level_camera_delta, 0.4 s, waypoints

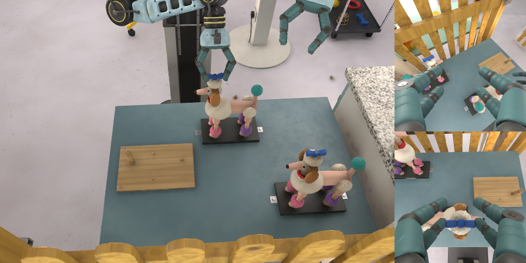R 54 670 666, 4 84 -55, -100 1 -5, 37, tips 19 -27 131, 19 27 131, -19 31 132, -19 -30 132. L 243 505 612, -33 69 -64, -89 0 46, 54, tips 19 35 131, 19 -35 131, -19 -35 131, -19 35 131. Base. Camera 981, 0 82 57, 100 0 0

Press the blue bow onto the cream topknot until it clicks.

R500507500500500501501t500500500i500500500m500458482r500541482 L499501500500500500501t500500500i500500500m500500500r500500500 B500500500
